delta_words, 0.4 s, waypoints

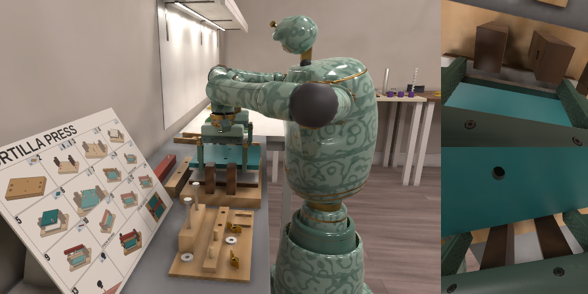R 38 308 1043, 2 100 6, -99 1 15, 110. L 4 307 825, -1 100 -6, -99 0 15, 110. Base. Camera 397, 0 29 96, 100 1 0

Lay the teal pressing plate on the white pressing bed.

R left 2 down 1 near 9 tipaway 1 ccw 2 close 1 L down 2 away 6 tipaway 1 ccw 1 close 1 B500500500
